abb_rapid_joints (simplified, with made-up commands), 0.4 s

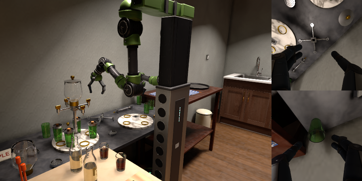R joints 4 -1 97 -44 -90 -68, 501 -339 120, 32 -12 -94, 35 94 0, 79, tips 0 -49 146, 12 48 147, -12 48 147. L joints -2 -12 133 -23 -87 -148, 413 251 256, 0 0 -100, 82 58 0, 79, tips 0 49 146, 12 -47 147, -12 -47 147. Torso joints 770. Base. Camera -770 1061 608, 67 -71 -23, -72 -69 2
T_ROB_R: MoveAbsJ [3.9,-1.3,96.7,-43.6,-90.0,-68.3], v10, fine, tool0;
T_ROB_R: g_MoveTo 79.2;
T_ROB_R: Set_thumb [0.0,-48.7,145.8];
T_ROB_R: Set_index [11.5,47.6,147.0];
T_ROB_R: Set_middle [-11.5,47.6,147.0];
T_ROB_L: MoveAbsJ [-2.3,-11.8,132.6,-23.0,-87.3,-148.4], v10, fine, tool0;
T_ROB_L: g_MoveTo 78.7;
T_ROB_L: Set_thumb [0.0,48.8,145.8];
T_ROB_L: Set_index [11.5,-47.0,147.0];
T_ROB_L: Set_middle [-11.5,-47.0,147.0];
Set_torso [769.7];
Set_base [0.0,0.0,0.0];

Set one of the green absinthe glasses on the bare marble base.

T_ROB_R: MoveAbsJ [3.5,-1.8,95.4,-43.7,-89.0,-66.8], v20, fine, tool0;
T_ROB_R: g_MoveTo 70.4;
T_ROB_R: Set_thumb [0.0,-44.7,145.8];
T_ROB_R: Set_index [11.5,43.6,147.0];
T_ROB_R: Set_middle [-11.5,43.5,147.0];
T_ROB_L: g_MoveTo 79.2;
T_ROB_L: Set_thumb [0.0,48.7,146.1];
T_ROB_L: Set_index [11.5,-47.4,147.0];
T_ROB_L: Set_middle [-11.5,-47.4,147.0];
